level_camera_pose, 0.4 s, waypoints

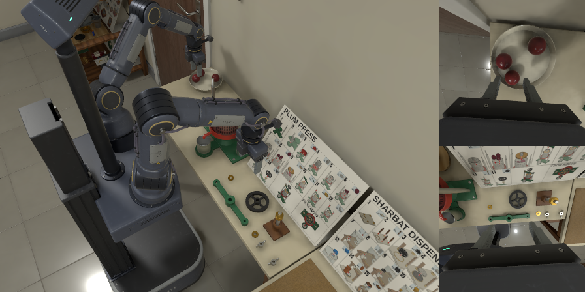R 92 994 743, 0 100 0, 52 0 -85, 74. L -119 1167 1418, 0 100 0, 52 0 -85, 49. Base. Camera 1236, -1 78 63, 100 1 0
R523748436500600500552500415074 L470792604500600500552500415049 B500500500

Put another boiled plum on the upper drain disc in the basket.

R523749436500600500552500415074 L470800604
